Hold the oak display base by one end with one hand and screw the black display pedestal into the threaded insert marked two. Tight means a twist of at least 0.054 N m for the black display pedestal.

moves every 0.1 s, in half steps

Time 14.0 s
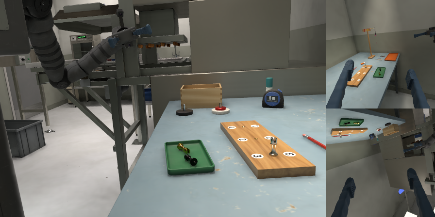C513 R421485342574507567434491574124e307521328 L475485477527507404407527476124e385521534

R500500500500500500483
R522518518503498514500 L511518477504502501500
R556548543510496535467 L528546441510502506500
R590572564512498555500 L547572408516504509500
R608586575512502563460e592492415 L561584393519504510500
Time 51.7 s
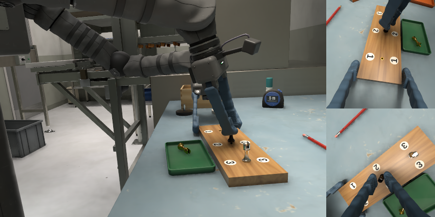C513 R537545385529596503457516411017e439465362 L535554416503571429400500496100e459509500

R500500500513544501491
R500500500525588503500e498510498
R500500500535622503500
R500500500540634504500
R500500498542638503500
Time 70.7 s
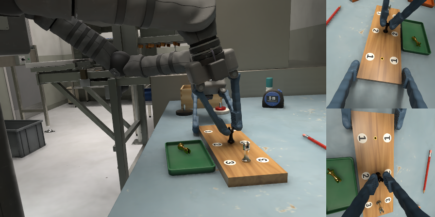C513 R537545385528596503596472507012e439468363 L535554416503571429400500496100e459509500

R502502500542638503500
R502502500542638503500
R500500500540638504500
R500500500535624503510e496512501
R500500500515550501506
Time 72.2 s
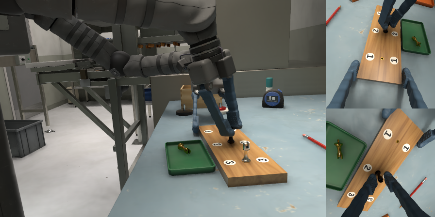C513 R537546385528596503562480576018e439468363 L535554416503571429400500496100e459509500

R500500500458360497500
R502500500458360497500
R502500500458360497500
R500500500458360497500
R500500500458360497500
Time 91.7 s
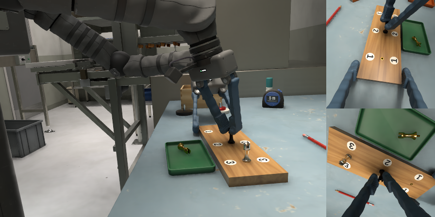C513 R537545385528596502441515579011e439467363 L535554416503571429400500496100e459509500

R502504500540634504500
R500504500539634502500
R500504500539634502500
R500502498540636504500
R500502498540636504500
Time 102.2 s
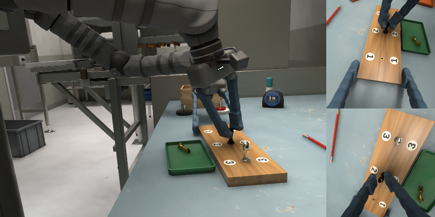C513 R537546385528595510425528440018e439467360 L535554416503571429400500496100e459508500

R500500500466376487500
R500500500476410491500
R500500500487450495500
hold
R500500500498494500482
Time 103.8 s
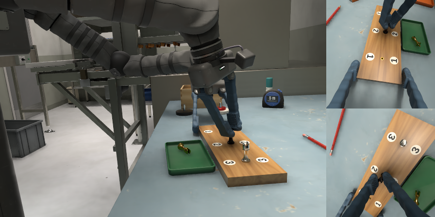C513 R537546385528596511421529445012e439467360 L535554416503571429400500496100e459508500

R500500500542634515500
R502500502542634515500
R502500502542634515500
R502500502542634515500
R502500500541634518500
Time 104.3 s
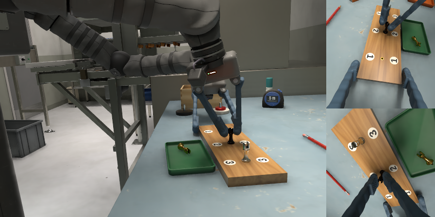C513 R536546385527595513411520541011e439468360 L535554416503571429400500496100e459508500

R502500500541634518500
R502500500541636520500
R502500500539636520500
R502498500539636520500
R500498500539634520500
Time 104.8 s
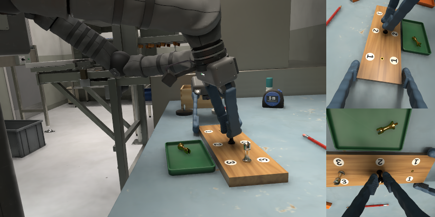C513 R537547386527595514483490598011e439468361 L535554416503571429400500495100e459509500

R500498500541634520500
R500498500542634522500
R500500500544636521500
R500500500542636522500
R502500500542636522500
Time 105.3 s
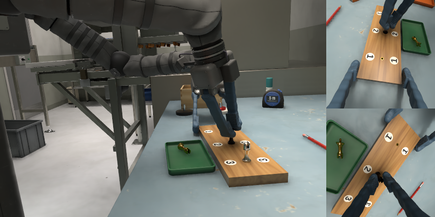C513 R537546386526595516571470564012e439468361 L535554416503571429400500496100e459509500

R502500498542634522500
R502500500539630520500
R500500498529606512500e494518471
R502502498516580507500
R502502498507560503500
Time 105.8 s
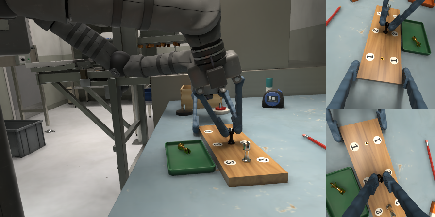C513 R537546386528595516595475483011e438470359 L535554416503570429400500496100e459509500

R500502498502552500500
R500502498502548500500
R500502498500546498500
R502502498500546498500
R502502498500548498500
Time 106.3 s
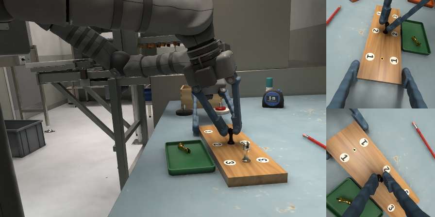C513 R537546386531595506584475451011e437471357 L535554416503570429400500496100e459508500

R502502498500548500500
R502502500500548500500
R502502500500546500500
R502502500500546498500
R500502500500548498500
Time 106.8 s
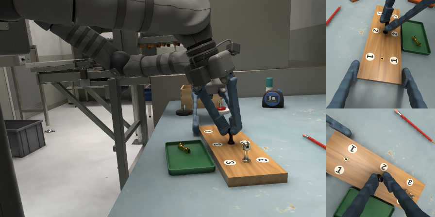C513 R537546385531595496563476426011e438470362 L535554416503571429400500496100e459508500

R500502498500546498500
R500502500500534498500
hold
hold
hold
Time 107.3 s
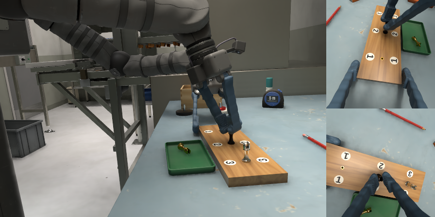C513 R537545385531595489546475415010e438469367 L535554416503571429400500496100e459508500

hold
R500508500504510499500
R502508500506520499500
R502508500510530498500
R502508500509532496500
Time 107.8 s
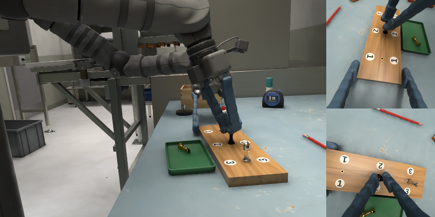C513 R537545385530595489537477410010e438469369 L535554416503571429400500496100e459508500

R500508500507524496500
hold
hold
hold
hold
R500500500500500500500
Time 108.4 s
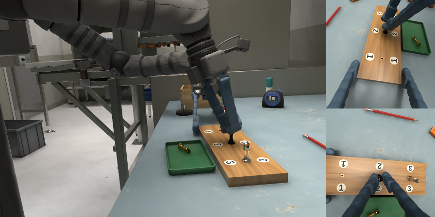C513 R537545385531594488527479406010e438470368 L535554416503571429400500496100e459508500

hold
hold
hold
hold
hold
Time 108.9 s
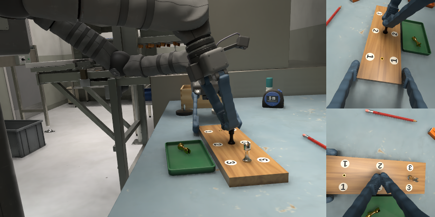C513 R537544386531594488527479406000e439469367 L535554416503570429400500496100e459508500

R501512496
R501512496500500500527
hold
hold
hold
R500500502500498500500
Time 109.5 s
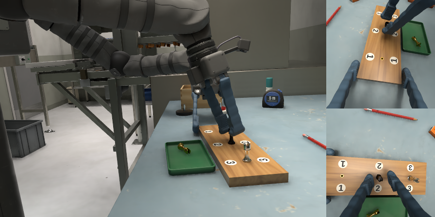C513 R537546385531594488526479406033e438470368 L535554416503571429400500496100e459508500

hold
R498488500
R489468505500498502500
R480446500 L502502500
R472432492 L506502501
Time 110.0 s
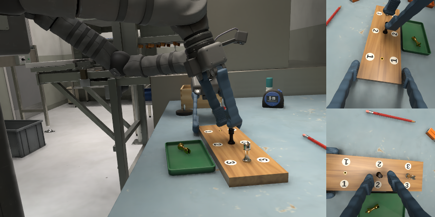C513 R535540385530595488528479406033e439468363 L535554416503570429400500496100e459508500

R468430476 L513502503500502500500
R467434462 L524502507
R469444453 L535502511500502500500
R474456456 L546502513500502500500
R481470467 L552502515
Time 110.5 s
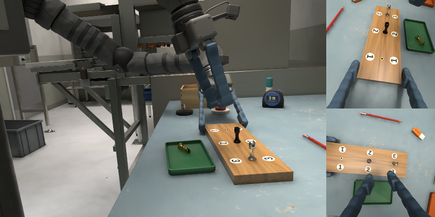C513 R529528378531594488528479406033e437462344 L541553417501570429400500499100e463505497

R490482482 L555502517500502500500
L553502517
L550502514
L541502511502500500500
L531502510
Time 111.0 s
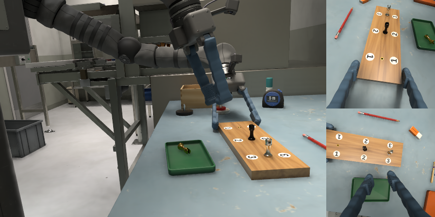C513 R528526376530595488528480406033e437461341 L550553420499570429400500501100e470497489

L522502506502500500524
L513502503
R500500500
hold
hold
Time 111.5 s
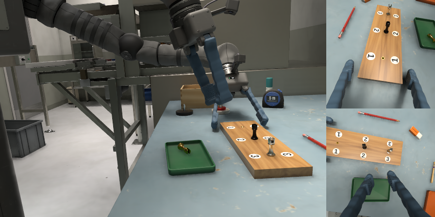C513 R528526376530595488528480406033e437461341 L552554421499571429400500501124e473494487

hold
L500488500
L500460502
L498436509
L490426521
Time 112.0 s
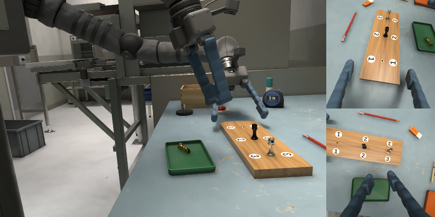C513 R528526376530595488528480406033e437461341 L552547421500571429400500500124e472493489

L483428534
L478434548e482504567
L477442552
L477456546
L483468534
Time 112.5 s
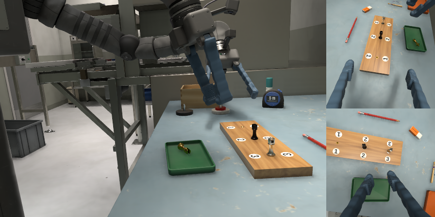C513 R528526376530595488528480406033e437461341 L548535430500571430400500500124e469494502

hold
hold
hold
L500500502
hold
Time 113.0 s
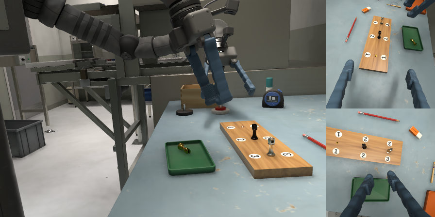C513 R528526376530595488528480406033e437461341 L547534432500571429400500501124e468494505

hold
hold
hold
hold
hold
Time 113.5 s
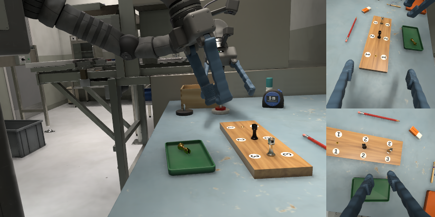C513 R528526376530595488528480406033e437461341 L547534432500571429400500501124e468494505

hold
hold
hold
hold
hold
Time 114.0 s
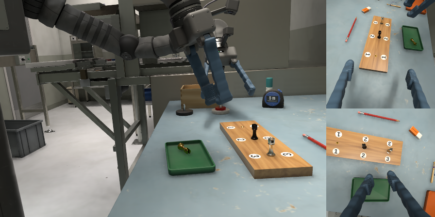C513 R528526376530595488528480406033e437461341 L547534432500571429400500501124e468494505

done
